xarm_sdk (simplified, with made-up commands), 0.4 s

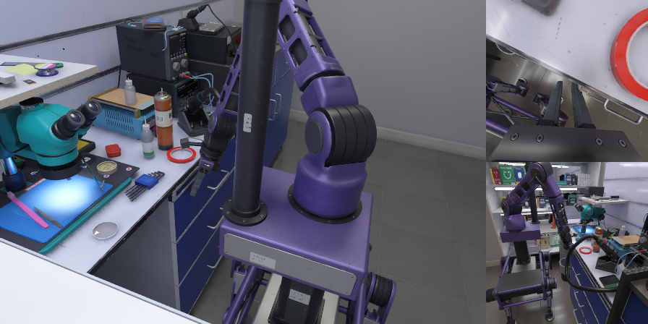R 174 398 681, -13 31 -94, 93 37 -1, 17. Camera -591 -22 1333, 80 28 -53, 36 -93 6
arm.set_servo_cartesian([173.6, 398.4, 681.4, -179.4, -19.9, 111.3])
arm.set_gripper_position(184)

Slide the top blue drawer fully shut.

arm.set_servo_cartesian([173.6, 379.5, 687.4, -180.1, -20.5, 113.9])
arm.set_gripper_position(344)
